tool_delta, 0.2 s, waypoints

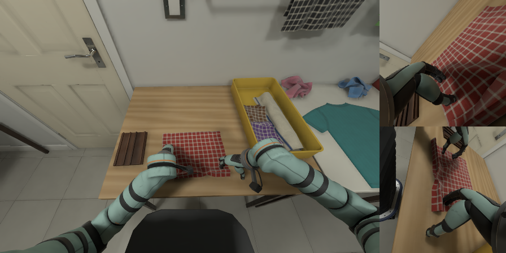R 161 528 176, 19 97 -15, -76 24 60, 70, tips 12 -2 105, 18 81 105, 3 81 105. L -78 539 232, -1 100 1, 14 1 -99, 43, tips 13 -11 105, 18 -65 105, 3 -67 105. Base. Head 0 46. Camera 552, 0 80 60, 100 0 0

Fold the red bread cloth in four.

R498507489497502507491t500504500i500497500m500499500 L500499502501500500498t500500500i500498500m500499500 B500500500
